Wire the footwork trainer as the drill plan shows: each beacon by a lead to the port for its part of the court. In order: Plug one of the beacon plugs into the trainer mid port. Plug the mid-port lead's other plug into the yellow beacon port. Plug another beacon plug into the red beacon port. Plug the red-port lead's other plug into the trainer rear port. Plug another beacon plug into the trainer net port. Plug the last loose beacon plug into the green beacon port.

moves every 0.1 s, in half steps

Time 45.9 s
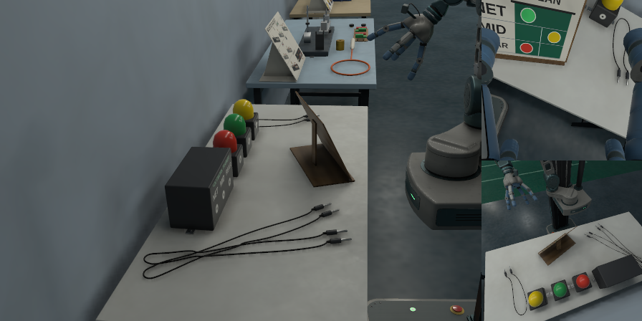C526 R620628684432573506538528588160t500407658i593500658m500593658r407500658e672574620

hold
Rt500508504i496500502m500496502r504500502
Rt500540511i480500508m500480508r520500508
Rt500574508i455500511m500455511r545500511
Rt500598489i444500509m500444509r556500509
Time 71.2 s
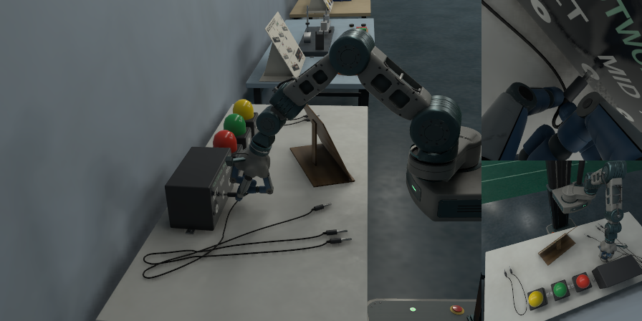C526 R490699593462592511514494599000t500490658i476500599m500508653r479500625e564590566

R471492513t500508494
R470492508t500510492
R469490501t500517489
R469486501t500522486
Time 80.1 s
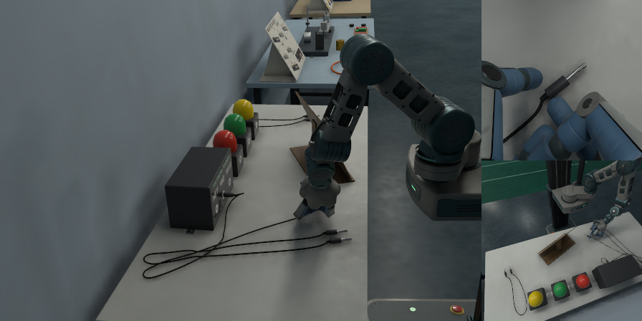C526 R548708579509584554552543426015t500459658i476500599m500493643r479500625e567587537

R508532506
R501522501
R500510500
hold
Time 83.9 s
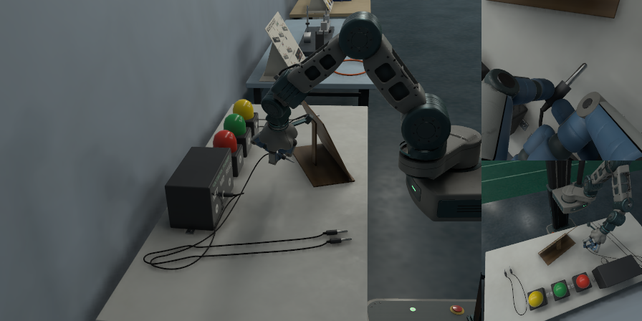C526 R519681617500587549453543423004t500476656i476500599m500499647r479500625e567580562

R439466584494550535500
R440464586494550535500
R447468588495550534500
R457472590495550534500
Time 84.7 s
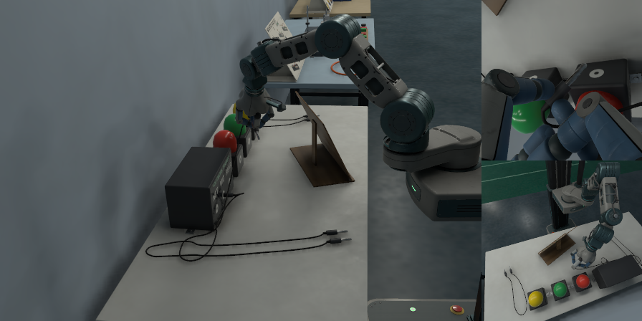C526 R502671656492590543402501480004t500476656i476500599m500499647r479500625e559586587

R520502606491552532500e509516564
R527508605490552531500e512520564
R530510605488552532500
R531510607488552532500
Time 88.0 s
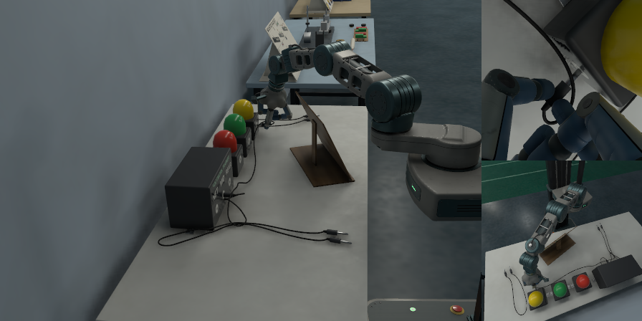C526 R517698727479594527516476596004t500476656i476500599m500499647r479500625e567618650

R486504502504500507500
R486504502505500512500
R487502501
hold
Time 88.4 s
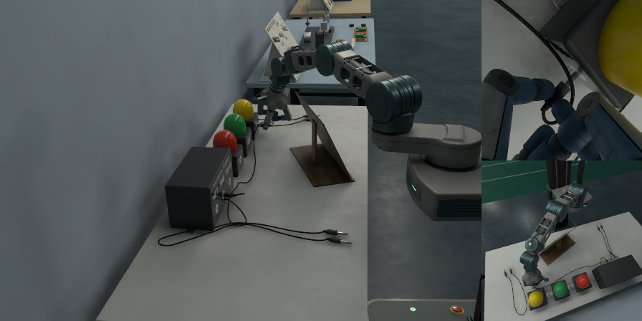C526 R516699728475592529518475595004t500476656i476500599m500499647r479500625e567618650

hold
hold
R494502500
R499504499
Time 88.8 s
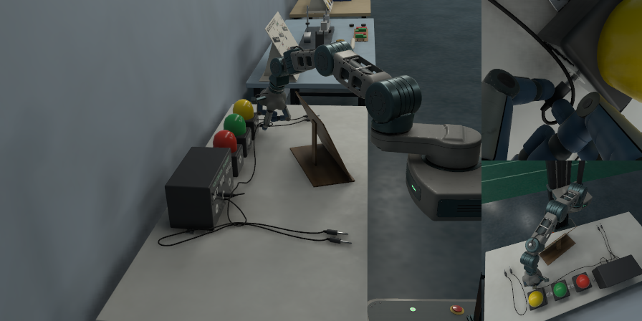C526 R515699727474592529517475595004t500476656i476500599m500499647r479500625e567618649

R497504500
R494504503
R494500503
R493498504
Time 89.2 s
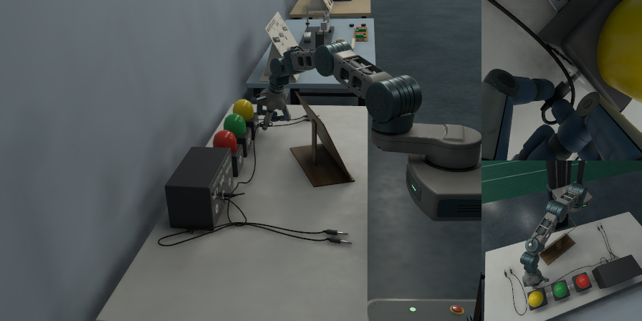C526 R515699727474592529517475595004t500476656i476500599m500499647r479500625e567618650

R491496502
R492496500
R493498498
R495500497
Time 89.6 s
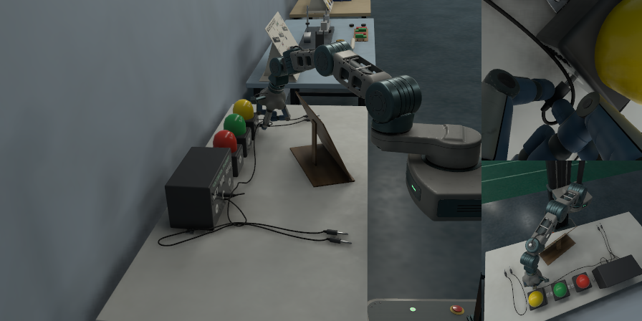C526 R515698727474592529517475595004t500476656i476500599m500499647r479500625e567618650

R494502500
R496502501
hold
R497500500
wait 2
Rt500491502m500513507
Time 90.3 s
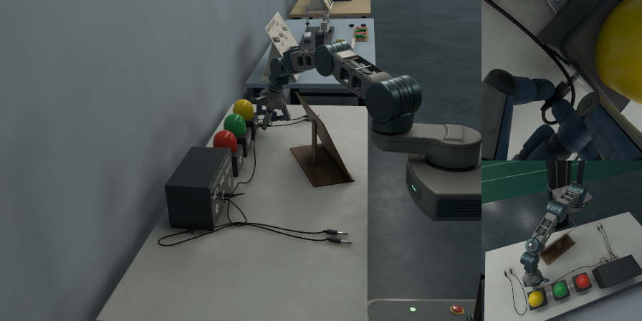C526 R515699727474592529517475595004t500476656i476500599m500499647r479500625e567618649

Rt500487503m500513508
Rt500484504m500513508
Rt500494502m500514507
Rt500504499m500512505
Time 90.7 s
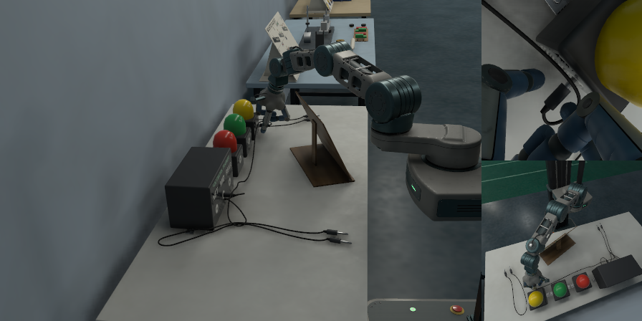C526 R514699727474592529517475595031t500463660i476500599m500513655r479500625e567618649

Rt500509498m500508503
Rm500504502
Rt500504499m500502501
hold
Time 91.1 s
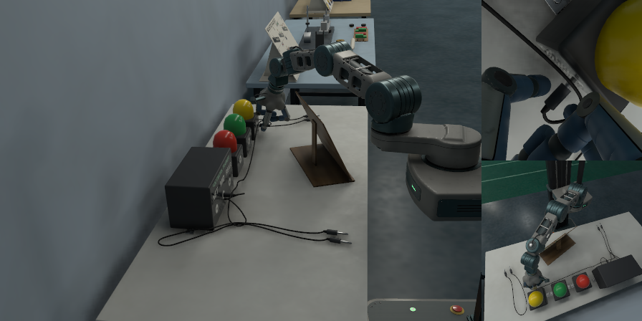C526 R514699727474592529517475595026t500471658i476500599m500516657r479500625e567618649

hold
hold
hold
hold
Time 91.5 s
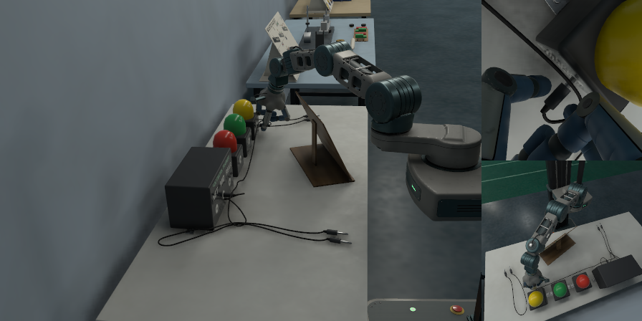C526 R514699727474592529517475595026t500471658i476500599m500516657r479500625e567618649

hold
hold
R511502498500496506500
R520502493499492511500
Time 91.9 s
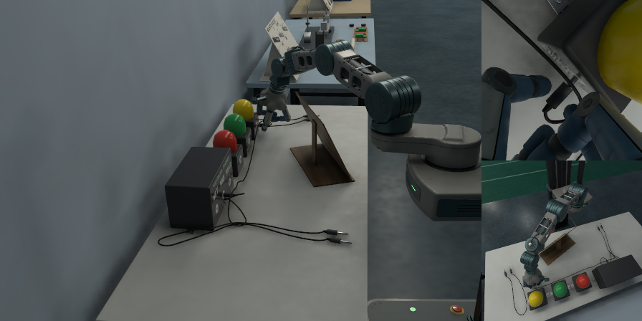C526 R516699727471591529516475596026t500471658i476500599m500516657r479500625e568617649

R528502489499492514500e532488493
R523504487501492513500
R515502492
R506500497500498503500
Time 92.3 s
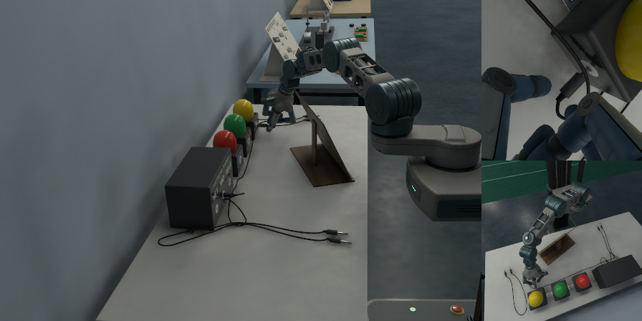C526 R519699725463589528514476596028t500471658i476500599m500518657r479500625e573615648

hold
hold
Rt500502500m500498500
Rt500509502m500486493
hold
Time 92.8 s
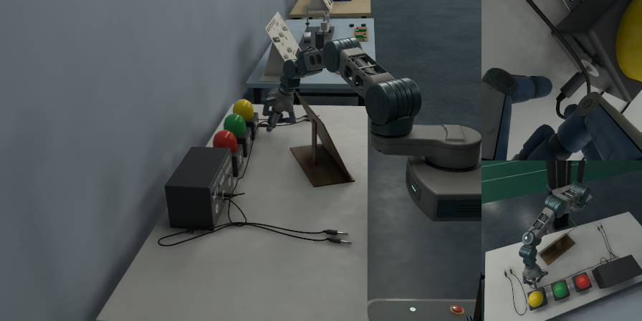C526 R519699725463589527514476596022t500474658i476500599m500515657r479500625e573615648

Rt500510501m500487493
Rt500514497m500489494
Rt500513496m500490495
Rt500517494
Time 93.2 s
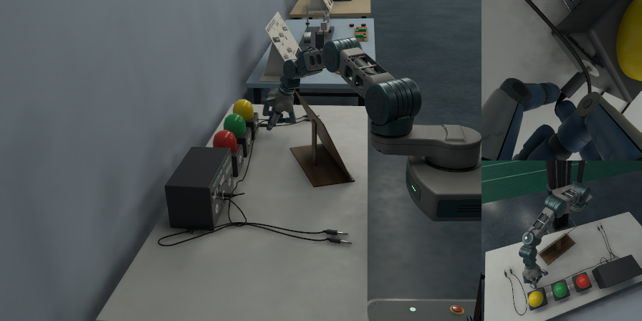C526 R519699725463589527514476596001t500485659i476500599m500505652r479500625e573615648

Rt500518493m500489494
Rt500519491m500488493
Rt500522487
Rt500524485
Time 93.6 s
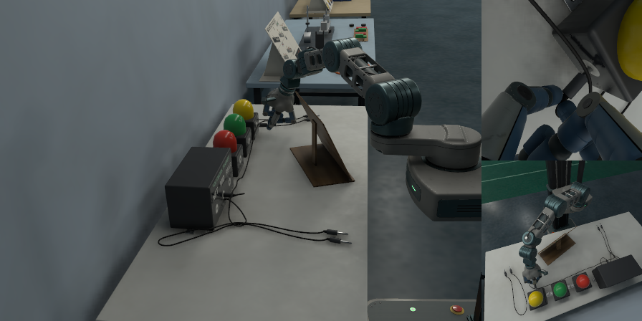C526 R519699725463589527514476596000t500488659i476500599m500506653r479500625e573615648

hold
Rt500524485
hold
R496500501
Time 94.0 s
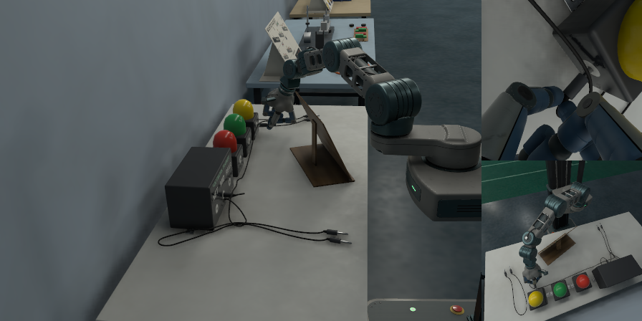C526 R519699725463589527513476596000t500490659i476500599m500508653r479500625e573615648

R486498499
R479496497
R470494497
R465496497
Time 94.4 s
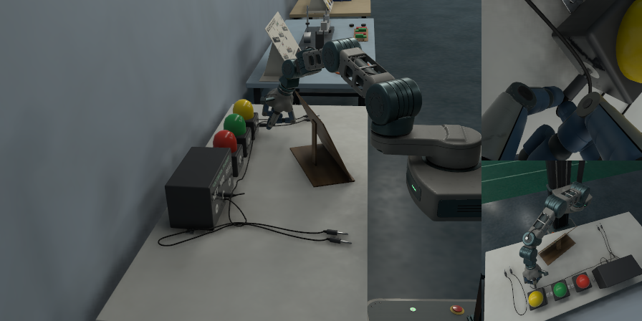C526 R519699725464589527514477596000t500490659i476500599m500508653r479500625e572615648

R459498496
R455498492
R462500488
R460494488t500505496
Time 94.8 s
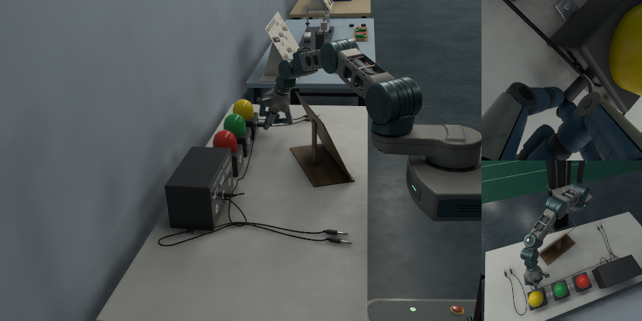C526 R516699724465589527515477596000t500491658i476500599m500509654r479500625e571616648

R461492492t500507494
R462490497t500509492
R462488499t500515490
R463488501t500520488
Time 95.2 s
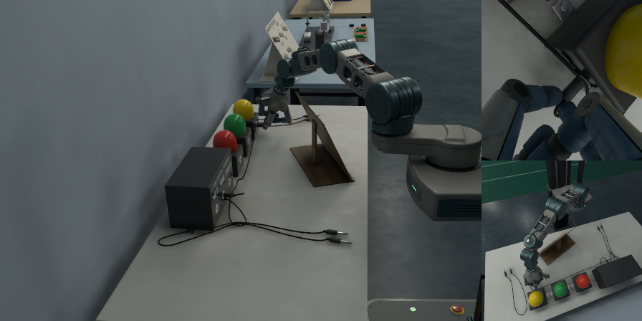C526 R515699725466590527516477596000t500488657i476500599m500507653r479500625e570616648

R464492502t500520489
R462496499
R459500494
R455500492
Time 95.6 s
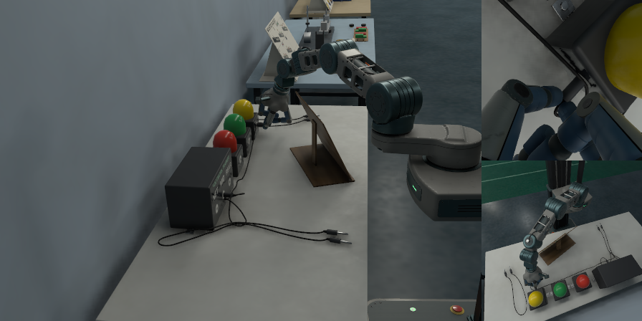C526 R515699725465590527515477596000t500489657i476500599m500508653r479500625e570616649

R456496493
R463494495t500507498
R477496499t500511497
R490498501t500514495
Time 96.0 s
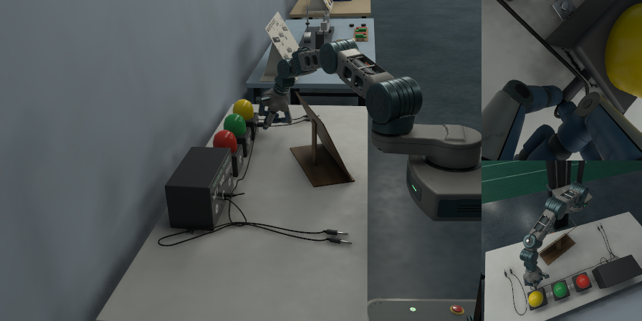C526 R515699725465590527515477596000t500488658i476500599m500508653r479500625e571616649

R500502503t500517493
R503502506t500520489
R501502507t500523485
R501502507
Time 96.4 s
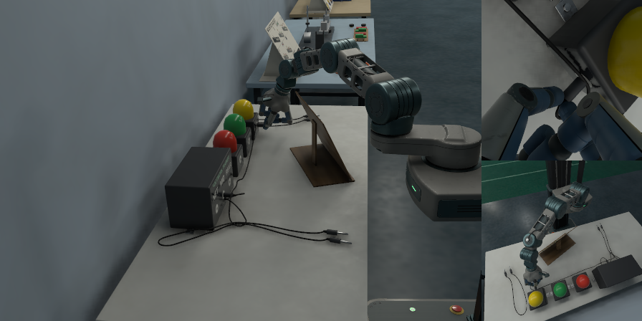C526 R516699725463589527513476596000t500490659i476500599m500509654r479500625e571615649

R501502507
hold
R502502509t500491499m500504500
R502502509m500506500
